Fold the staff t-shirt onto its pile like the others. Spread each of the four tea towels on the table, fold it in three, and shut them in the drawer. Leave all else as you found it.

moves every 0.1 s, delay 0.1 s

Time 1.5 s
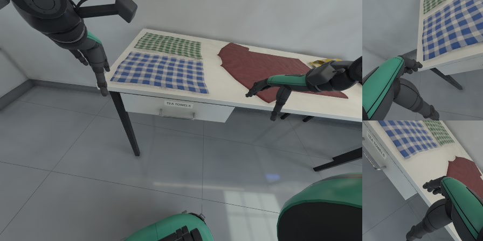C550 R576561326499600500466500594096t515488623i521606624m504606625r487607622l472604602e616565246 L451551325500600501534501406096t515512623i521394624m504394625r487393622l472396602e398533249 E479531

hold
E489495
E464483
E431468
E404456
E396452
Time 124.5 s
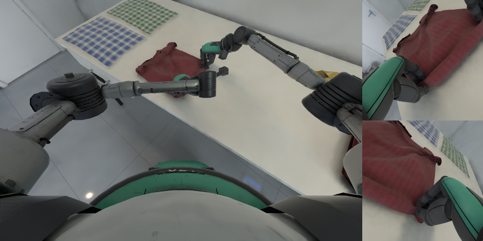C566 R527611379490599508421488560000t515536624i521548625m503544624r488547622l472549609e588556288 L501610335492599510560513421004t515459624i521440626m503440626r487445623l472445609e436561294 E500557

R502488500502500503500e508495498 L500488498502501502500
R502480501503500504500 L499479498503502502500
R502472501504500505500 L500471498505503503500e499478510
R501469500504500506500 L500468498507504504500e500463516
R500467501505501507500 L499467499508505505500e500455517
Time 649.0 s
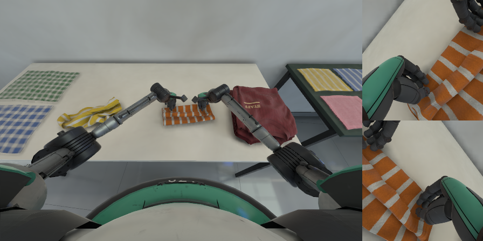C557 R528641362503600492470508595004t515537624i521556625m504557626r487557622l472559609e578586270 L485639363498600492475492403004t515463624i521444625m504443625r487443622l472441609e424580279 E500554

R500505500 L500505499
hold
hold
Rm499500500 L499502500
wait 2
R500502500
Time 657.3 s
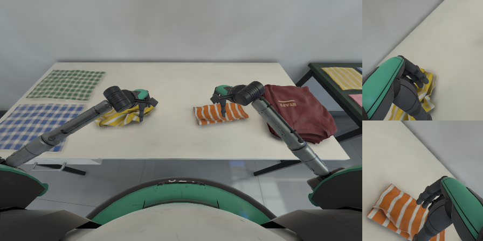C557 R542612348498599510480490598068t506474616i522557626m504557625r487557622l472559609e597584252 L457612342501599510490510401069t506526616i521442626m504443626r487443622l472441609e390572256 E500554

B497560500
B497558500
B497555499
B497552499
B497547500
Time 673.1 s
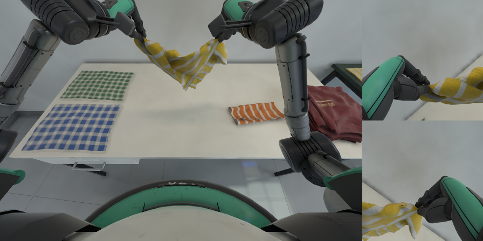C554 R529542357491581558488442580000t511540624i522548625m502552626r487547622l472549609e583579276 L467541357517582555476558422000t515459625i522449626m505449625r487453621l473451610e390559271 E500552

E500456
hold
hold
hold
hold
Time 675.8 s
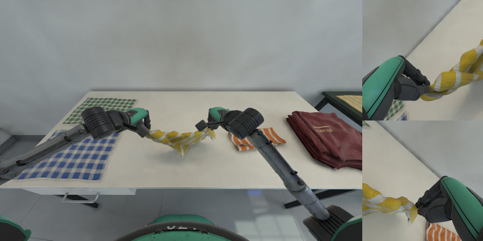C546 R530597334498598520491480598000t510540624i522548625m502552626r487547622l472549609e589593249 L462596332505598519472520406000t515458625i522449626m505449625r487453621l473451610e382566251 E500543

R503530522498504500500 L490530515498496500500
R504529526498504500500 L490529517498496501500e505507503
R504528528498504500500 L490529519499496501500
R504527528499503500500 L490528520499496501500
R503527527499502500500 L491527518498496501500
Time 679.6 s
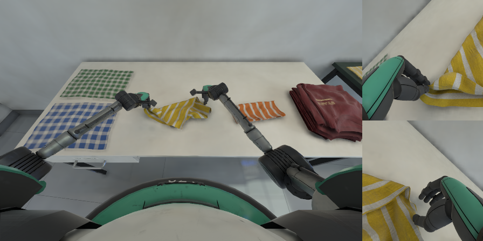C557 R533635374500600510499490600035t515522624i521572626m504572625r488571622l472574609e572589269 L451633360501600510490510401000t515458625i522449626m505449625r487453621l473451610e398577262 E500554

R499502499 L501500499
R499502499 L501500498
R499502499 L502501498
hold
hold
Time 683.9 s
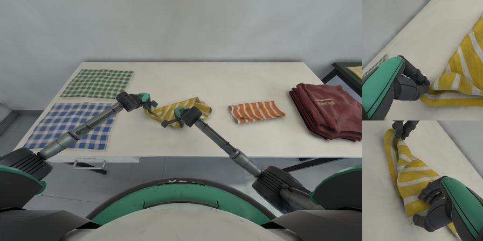C557 R496641337499600501467499595034t515522624i521571626m504571625r488572622l472574609e567597255 L452634359501600510490510401000t515458625i522449626m505449625r487453621l473451610e398577262 E500554

Re503499502
R500502499500500500500
hold
Rt500502500i500498500m500498500r500497500l500496500
Rt500504500i500495500m500495500r500495500l500494500
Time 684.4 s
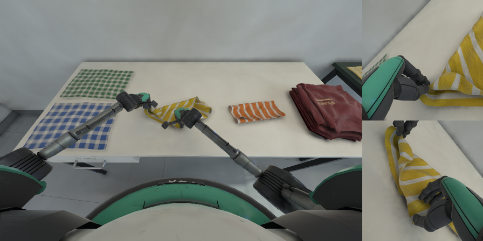C557 R496642337499600502467498595034t515522624i521570625m504571625r488572622l472574609e567597256 L452634359501599510490510401000t515458625i522449626m505449625r487453621l473451610e398577262 E500554

Rr500495500
Rt500504500i500495500m500495500r500495500l500495500
Rt500504500i500495500m500495500r500495500l500495500
Ri500494500m500495500r500495500l500495500
Rt500504500i500494500m500495500r500494500l501495500
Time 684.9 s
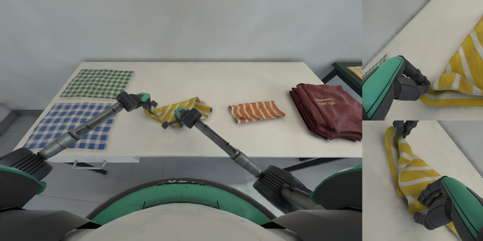C557 R496642338499600502467498595022t515528624i521565626m504564625r488564622l472565609e567597256 L452634359501600510490510401000t515458625i522449626m505449625r487453621l473451610e398577262 E500554

Rt500504500i500494500m500495500r500494500l501495500
R501503499t500504500i500493499m500495500r500494500l500495500
Rt500504500i500493499m500495500r500494500l500496500
Rt500504500i500493500m500495500r500494500l500496500
Rt500504500m500495500r500494500l500496500
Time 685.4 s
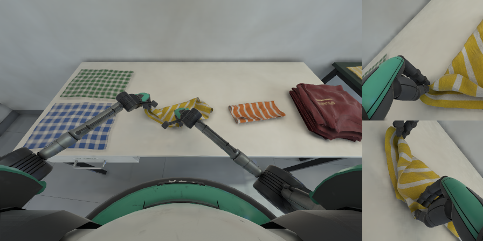C557 R496642338499600502467497594009t515533624i521557625m504556625r488555622l472558609e567597256 L452634359501599510490510401000t515458625i522449626m505449625r487453621l473451610e398577262 E500554

Rt500505500i500494500m500495500r500494499l500496500
Rt500505500i500492498m500494500r500495499l500495500
R501503499t500506500m500494500l500495500
Rt500507499m500495499l500496500
Rt501516495i499491497m501495498
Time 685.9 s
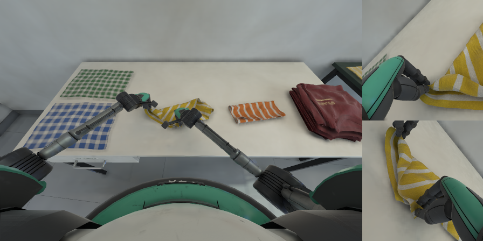C557 R496642338499600502467498594001t515535626i521551626m503550627r488547621l472551609e567596256 L452634359501599510490510401000t515458625i522449626m505449625r487453621l473451610e398577262 E500554

Rt503530487i498484493m501491495
Rt505539480i497478489m502488493
hold
hold
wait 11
R502499500500500500500 L500497500
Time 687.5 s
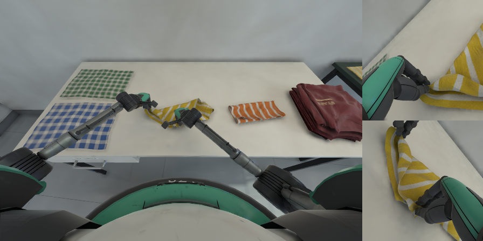C557 R496642338499600502467498594000t515537625i522550626m501550626r488547621l472549609e567596256 L452634359501599510490510401000t515458625i522449626m505449625r487453621l473451610e398577262 E500554

R502493501 L499494500500501500500
R504483503502499501500 L499488501500502500500
R505473505503498501500t504537481 L499482500501503500500
R507465507503497501500m503491495 L499476500501504500500
R508460509504497502500 L499473500501504500500
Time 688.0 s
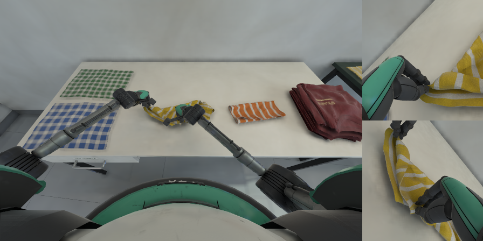C557 R497634339498600505466495594000t516538625i522550626m502548625r488547621l472549609e569596256 L451628359501599511487511401000t515458625i522449626m505449625r487453621l473451610e396576262 E500554

R509458510504497502500 L499471501500504499500e490486504
R510459510504497502500m500490494 L500470501501504499500e490485504
R510460510504497501500 L500468501502504500500
R511460511504498501500 L501466500502505500500
R511460511503498501500 L503464501503505499500
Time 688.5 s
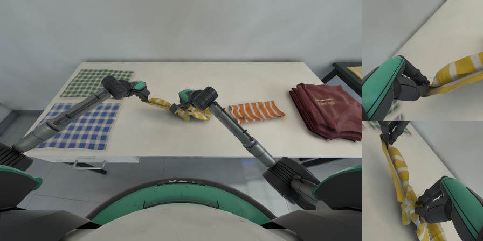C557 R503612345495599513461486591000t517539625i523551626m506549626r488547621l472549609e575592262 L451611360503599513479514403000t515458625i522449626m505449625r487453621l473451610e391568263 E500554

R513461512503498502500m499489494 L505462502503505499500
R514462513503498502500 L507461503503504499500
R514462514503499502500 L508460504504504499500
R514461514504499501500 L508460504504504499500
R514461514504498501500 L509460504504505499500
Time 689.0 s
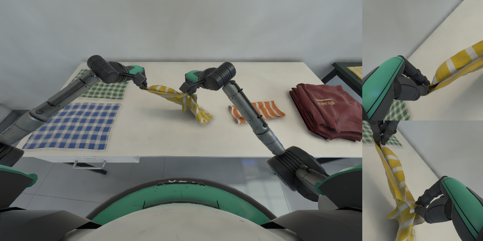C557 R509594352491598517459481589000t518539625i523550626m507549626r488547621l472549609e578588267 L454593361505598519472520406000t515458625i522449626m505449625r487453621l473451610e389564265 E500554

R514462514504498501500 L510460505503505498500
R515463515503499502500 L510461505503504498500
R515463515503499502500 L509462506504503499500
R516462515504498502500 L510463507505502499500
R516463515504498502500 L511463508505502498500
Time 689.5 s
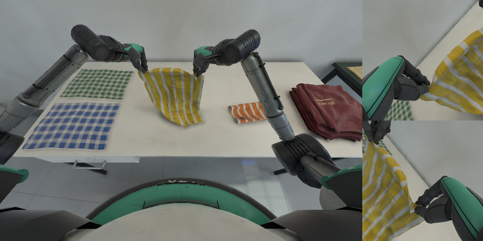C557 R517572360488596524457473586000t518538625i523550626m507549626r488547621l472549609e580580277 L460571364509596526466527410000t515458625i522449626m505449625r487453621l473451610e391560272 E500554

R516464515504499502500 L511463509504502498500
R516463516505499502500 L512463510504501498500e509490517
R517463517505499502500 L513464511504501498500e510489518
R517464517505499502500 L513464513505501498500
R517465517504499502500 L514465513505501498500
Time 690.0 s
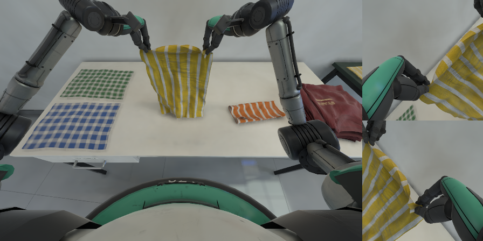C557 R524554369483594531456465583000t518538625i523550626m507549626r488547621l472549609e582572284 L467553370513594532465535413000t515458625i522449626m505449625r487453621l473451610e397555281 E500554

R516467516504499502500 L512467513504501499500
R515472514504499502500 L511472511504501499500
R511480510 L508480508503501499500
R507488506 L504488505
R503494503501500500500 L501494503
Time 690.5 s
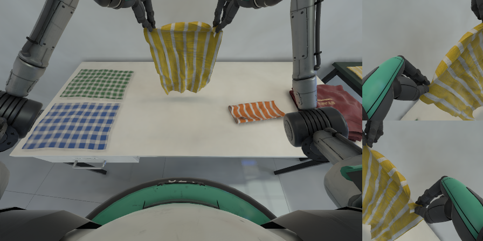C557 R530541375480592535456460580000t518538625i523550626m507549626r488547621l472549609e582566288 L472540375516592537464540416000t515458625i522449626m505449625r487453621l473451610e402551288 E500554

R501498501
hold
hold
B497499500
B488496500
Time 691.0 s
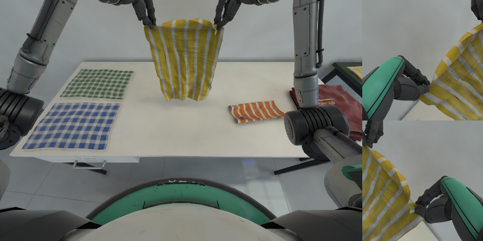C557 R530541375480591536456459580000t518538625i523550626m507549626r488547621l472549609e582565288 L473540375516591537464540416000t515458625i522449626m505449625r487453621l473451610e403551288 E500554

B476491500
B463486500
B452482500
B444479500
B441478500
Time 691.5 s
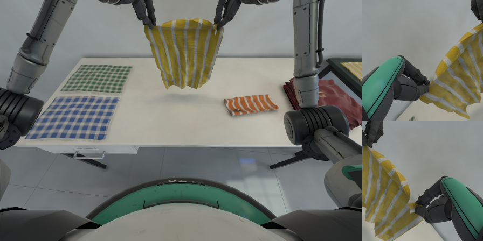C557 R530541375480591536456459580000t518538625i523550626m507549626r488547621l472549609e582565288 L473540375516592537464540416000t515458625i522449626m505449625r487453621l473451610e403551288 E500554

B441478500
B443479500
B449481500
B458484500
B469489499
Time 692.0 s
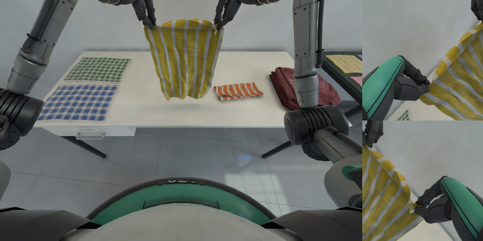C557 R530540376480591536456458580000t518538625i523550626m507549626r488547621l472549609e582566290 L473539375516591538464541416000t515458625i522449626m505449625r487453621l473451610e402551290 E500554

B482493499
hold
hold
hold
hold
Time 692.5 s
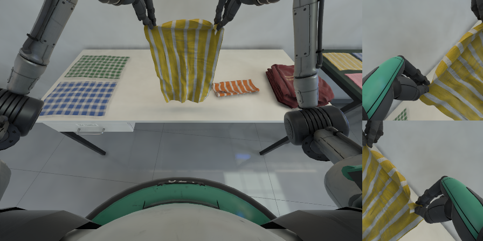C557 R530541375480591536456459580000t518538625i523550626m507549626r488547621l472549609e582566288 L473540375516591537464540416000t515458625i522449626m505449625r487453621l473451610e403551288 E500554

hold
hold
hold
hold
hold
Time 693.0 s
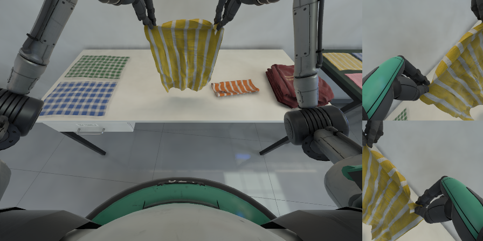C557 R530541375480591536456459580000t518538625i523550626m507549626r488547621l472549609e582566289 L473539375516591537464540416000t515458625i522449626m505449625r487453621l473451610e403551288 E500554

hold
R500499499 L500499499
R500499498 L500499498
R500500494 L499500494
R499502488 L498501488
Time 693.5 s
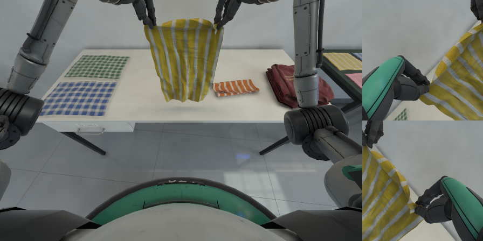C557 R530540375480591536456459580000t518538625i523550626m507549626r488547621l472549609e582565289 L473539375516591537464540416000t515458625i522449626m505449625r487453621l473451610e403551289 E500554

R498501477 L496501477500501500500
R498502467500501500500 L496501467
R498503459 L495503460500501500500
R498505457500501500500 L495505457
R498507459499501499500 L495507459500501500500
